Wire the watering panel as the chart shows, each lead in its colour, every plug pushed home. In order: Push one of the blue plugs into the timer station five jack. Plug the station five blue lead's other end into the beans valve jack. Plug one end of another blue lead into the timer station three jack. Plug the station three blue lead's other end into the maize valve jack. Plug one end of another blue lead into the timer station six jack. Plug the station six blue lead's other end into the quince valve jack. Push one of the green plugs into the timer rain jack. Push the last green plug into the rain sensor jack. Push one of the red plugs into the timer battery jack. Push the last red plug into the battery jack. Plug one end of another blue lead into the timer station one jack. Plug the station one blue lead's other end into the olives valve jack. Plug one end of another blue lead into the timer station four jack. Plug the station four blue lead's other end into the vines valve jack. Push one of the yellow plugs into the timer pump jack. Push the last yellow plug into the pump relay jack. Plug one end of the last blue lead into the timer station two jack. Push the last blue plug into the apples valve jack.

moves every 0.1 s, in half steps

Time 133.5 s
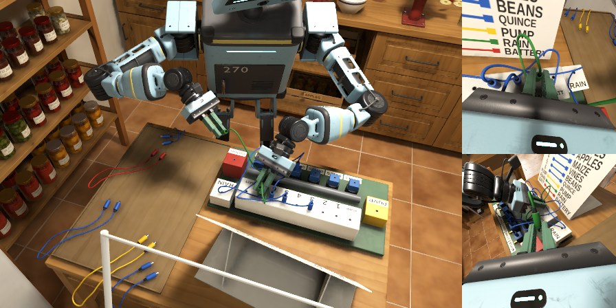C547 R494701456561552441431499428013e391695515 L521730424451564441423500564013e617703490

hold
L502508500
L502510500
L502512500
hold
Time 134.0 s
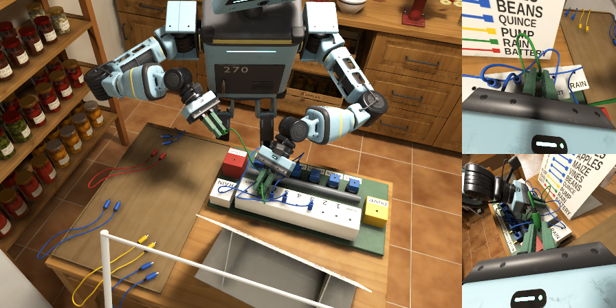C547 R494701456561552441431499428013e391695515 L521730424451563440423500564013e617704490

L504512501
hold
hold
L502512500
L502516500
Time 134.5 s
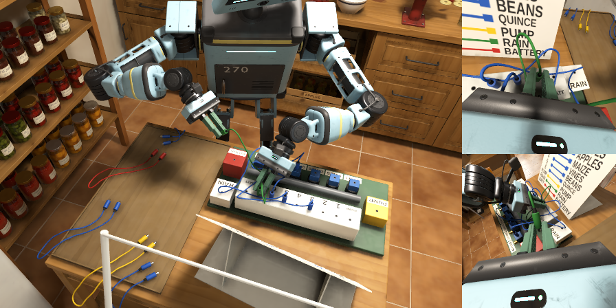C547 R494701456561552441431499428013e391695515 L521730424450563440423500564013e617704491

L502520500
L502524500
L502524500
hold
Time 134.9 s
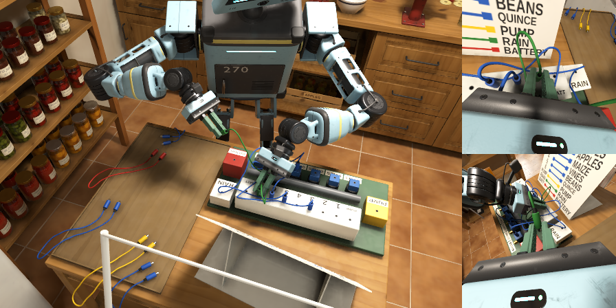C547 R494701456561552441431499428013e391695515 L521731424450563440423500564013e617705491

L502516500
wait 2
L502510500
L500504500502500498510
hold
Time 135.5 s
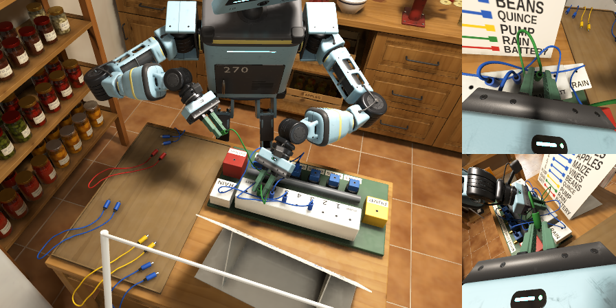C547 R494701456561552441431500428013e391695515 L521732424451564441423500564023e616705491

L500500500
hold
L502496502
L505488507
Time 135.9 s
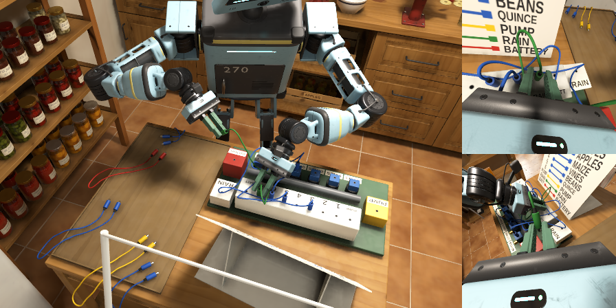C547 R494701456561552441431499428013e391695515 L521731424451564441423500564023e617705491

L512476516e516482500
L521456527
L522438533
L514418530
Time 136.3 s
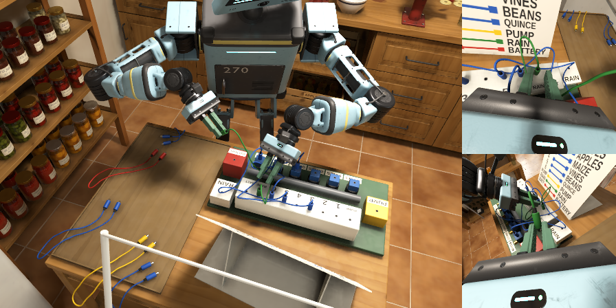C547 R494701456562552441431499428013e391695514 L525720430451564441423500564023e622700491

L503410527502502500511
L491410523502504502500e498450488
L485420520503506504500
L479446524506512513500
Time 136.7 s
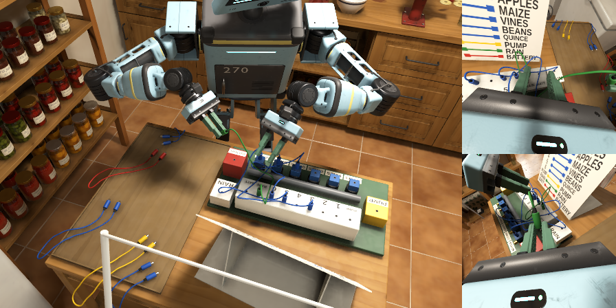C547 R494701456561552441431499428013e391695514 L523702435447563443425497566034e622690489

L476474527510518519500
L476490529513522524500
L474496531513524526500
L474498531513524528500
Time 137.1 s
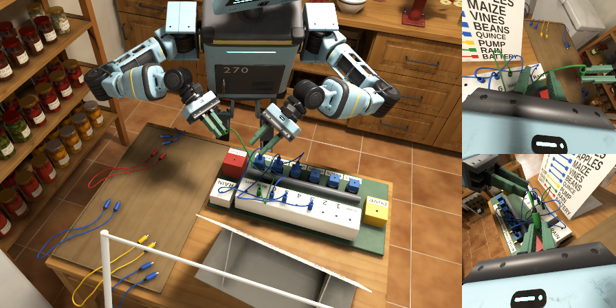C547 R494701456561552441431499428013e391695514 L517700442428557459439478576034e624693491

L474498533513524528500
L476496533513524526500
L476496531513524526500
L476496533513524528500
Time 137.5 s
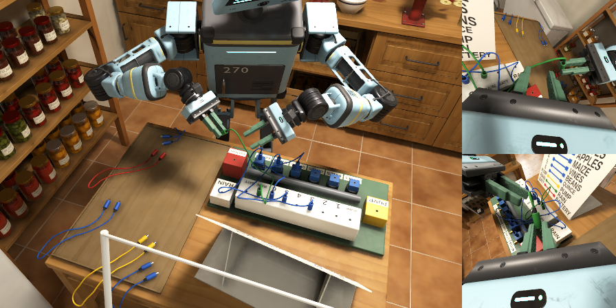C547 R494701456561552441431499428013e391695514 L512699449413544478460460582034e624700493

L478496533513524528500
L478494533513524526500
L478494533511524526500
L483496526509520521500
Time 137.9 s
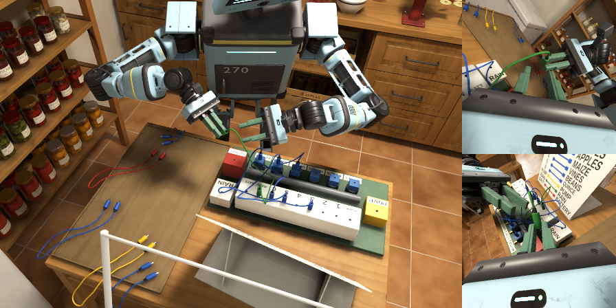C547 R494701456561552441431499428013e391695514 L507698455404527497483447583034e621710495

L487498521508514517500
L493498511505508511500
hold
L498500502
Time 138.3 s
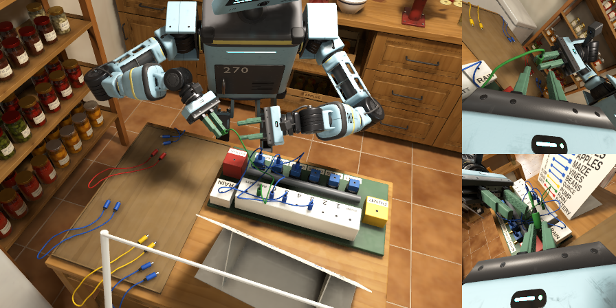C547 R494701456561552441431499428013e391695514 L506698457402521503490444582034e619714496

hold
hold
hold
L490498497
L477494493
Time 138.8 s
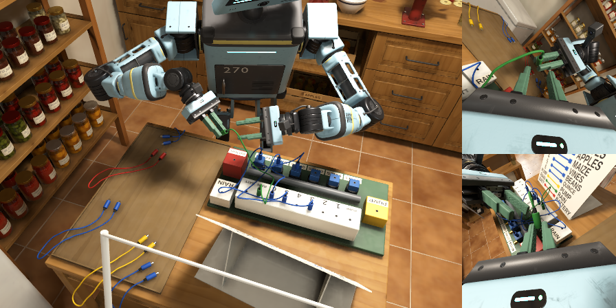C547 R494701456561552441431499428013e391695514 L505697457402521503490444582034e618714496

L459492489
L449492487
L455496492
L470502498
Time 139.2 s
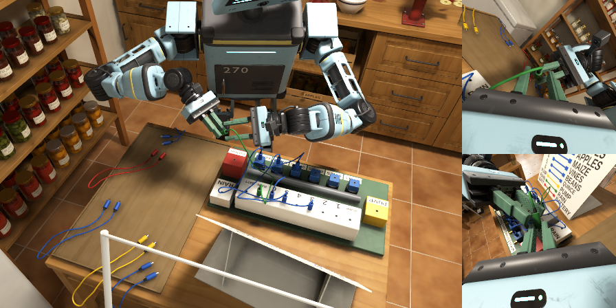C547 R494701456561552441431499428013e391695514 L495696455402521503491444582034e610713491

L486504500
L494502501500500500500
hold
hold
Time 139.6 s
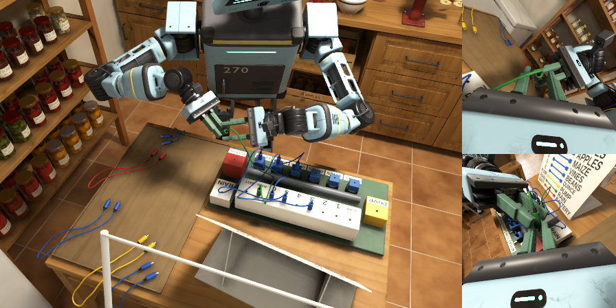C547 R494701456561552441431499428013e391695514 L494697455402521503491444582034e609713491

L500500500500500500466
hold
hold
hold
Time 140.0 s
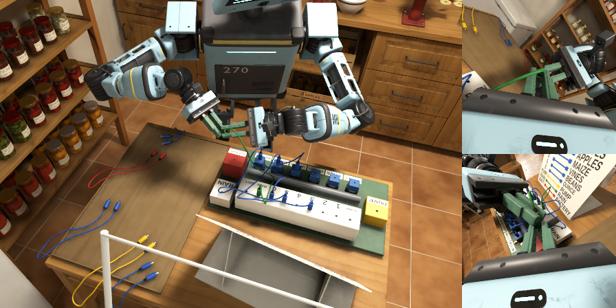C547 R494701456561552441431499428013e391695514 L494697455402521503490444582013e609713491

R500500500502500500515
hold
hold
hold
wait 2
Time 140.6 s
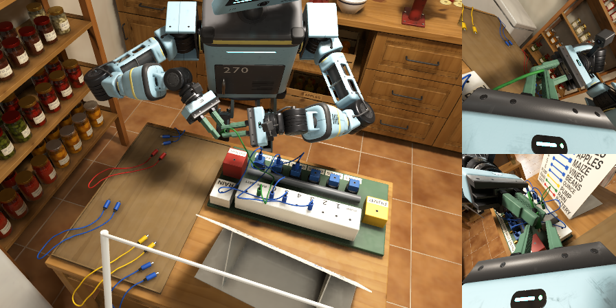C547 R494701456561553441431500428028e391695514 L494697455402521503491444582013e609713491

R489496511 L509494495
R477492523500500500503 L515488492
R461492535506504499500e466474544 L518484488497498496500
R455496539514508500500 L516488486491494489500
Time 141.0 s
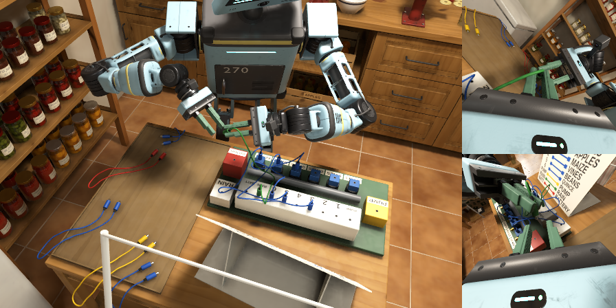C547 R489700460561553441430502429031e387692520 L496695454403522502489445583013e610711491

R453502534522512501500 L508496485486492480500
R458512529530516502500 L500506484483488474500
R460516525532518500500 L494512483479486471500
R462516525532518500500 L492514483479486471500
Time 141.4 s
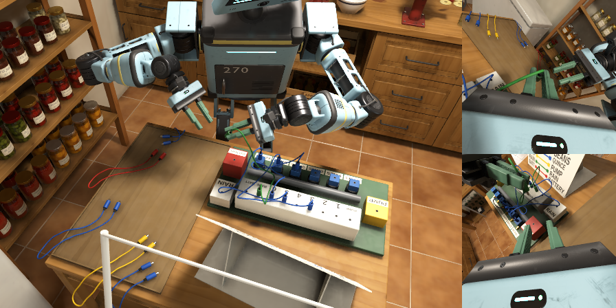C547 R480702467554565447422515439031e382687527 L497695450408539491474459587013e612701487

R462516525532520502500 L492512485479488471500
R460518525530520502500 L494512485479486471500
R462522525530522504500 L494512483479486471500
R460526525530522504500 L494512483479486471500
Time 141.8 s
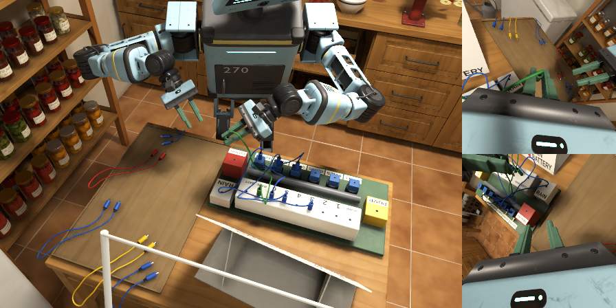C547 R472705472547575454415525454031e380685531 L496698447418553477460477589013e609692484

R462526525528522504500 L495516479479488473500
R460524525528524506500 L493524475483490476500e475470489
R460526527528524506500 L491544463490492483500e475492493
R460528525525526507500 L490564448493496491500e474518497
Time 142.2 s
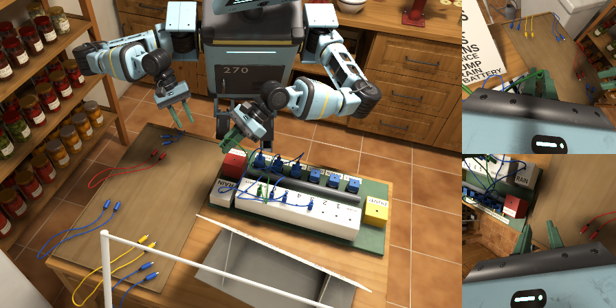C547 R463711479536586465407530478031e378684535 L494704441433564462450498587013e603687482

R460532525525526507500 L487580442e476536499
R462534525525526507500 L489584444
R460534525525528509500 L491582459500498500500
R460532527523528509500 L495572475
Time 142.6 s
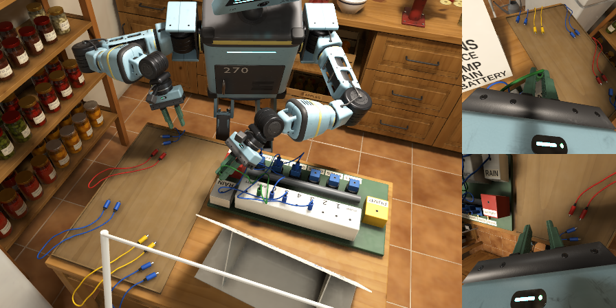C547 R454718484525594475403526503031e377683538 L492721430434564461450500586013e598695482

R460536527523528511500 L497554490
R460538527521528511500 L501534496
R460540525521528513500 L502516498
R460542527521528513500
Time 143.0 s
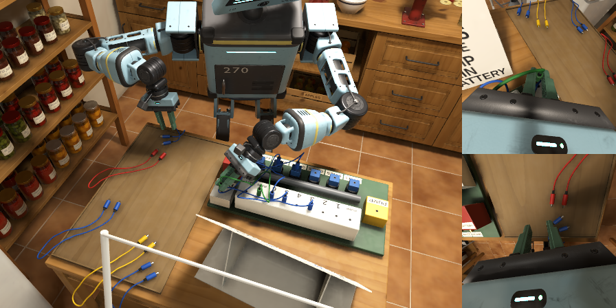C547 R446726490513598487405516527031e376684541 L491729428434564461449500586013e597699483

R460542527518528514500
R462540525516528514500
R469532520515524510500
R478522515511516507500
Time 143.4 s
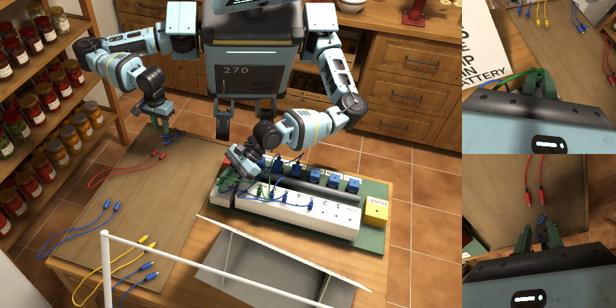C547 R438734495502600498411503546031e376684543 L491730428434564461449500586013e597699483

R487512508505508505500
hold
R500502500
hold
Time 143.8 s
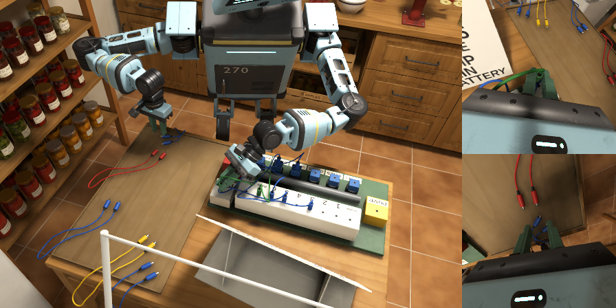C547 R436736496500600500413500550031e376685544 L491729428434564461449500586013e597699483

R500500500
hold
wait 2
R504512488500500500497 L501504506
R509528477 L502508514
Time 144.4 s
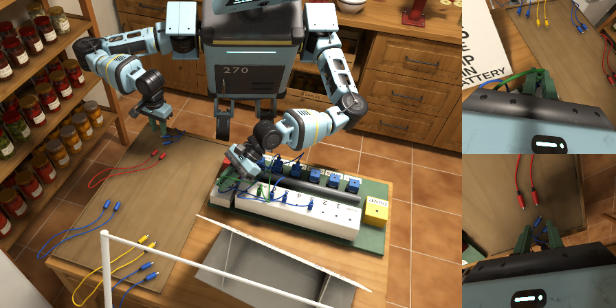C547 R436737495500600500413500550031e376685543 L491730429434564461449500586013e597699483

R513548461e513524463 L505516521
R514560451e518528456 L505520523
R513560459e517528464 L504522517
R509554473 L503524508
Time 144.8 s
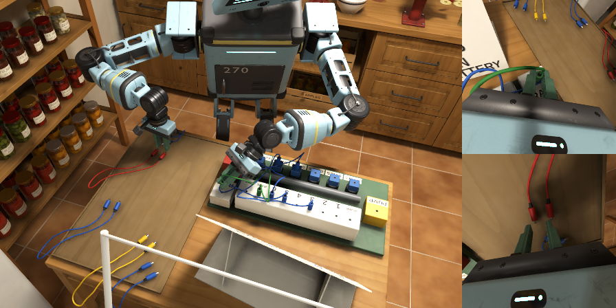C547 R439747488500600501413500549028e379691535 L492733433434564461449500586013e600702484

R504538488 L502518502
R502526496 L500514500
R500514500
hold
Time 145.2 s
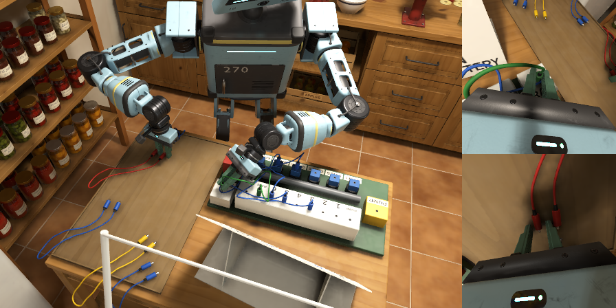C547 R440755485500600500413500549028e380694533 L493735433433563461449500586013e600703485

hold
R498502500500500500472
hold
R502504498
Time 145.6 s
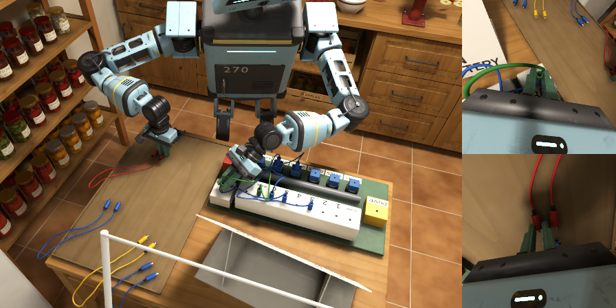C547 R440755486500600500413500549014e380694534 L493735433433563461449500586013e600703485

hold
hold
R500504498
hold
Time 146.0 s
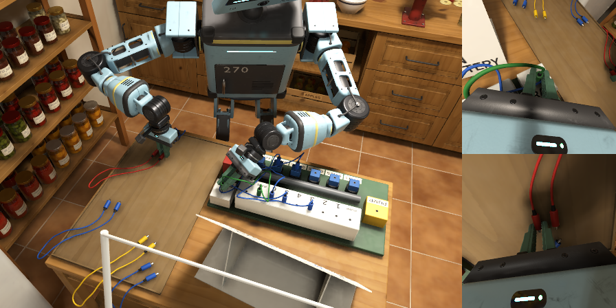C547 R440755486500600500413499549013e380694533 L493735433433563461449500586013e600703485

hold
hold
hold
hold
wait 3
